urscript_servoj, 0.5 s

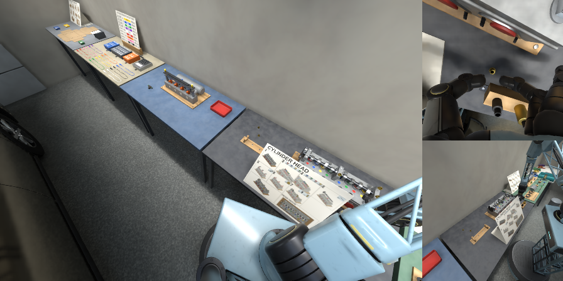R joints 42 45 -13 125 42 14 -2, 361 -408 43, 0 0 -100, -2 -100 0, 26, tips 0 -26 157, 30 125 157, 0 23 160, -30 124 157. Torso joints 638. Base. Camera 8 228 939, 54 20 -82, 35 -94 0
servoj([0.7328, 0.7899, -0.2306, 2.1830, 0.7386, 0.2426, -0.0301])
rq_move(212)
set_thumb([0.000, -0.026, 0.157])
set_index([0.030, 0.125, 0.157])
set_middle([0.000, 0.023, 0.160])
set_ring([-0.030, 0.124, 0.157])
set_torso([0.638])
set_base([0.000, 0.000, 0.0000])

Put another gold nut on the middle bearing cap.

servoj([0.7661, 0.8244, -0.1940, 2.1718, 0.7518, 0.2081, -0.0453])
set_ring([-0.030, 0.125, 0.157])
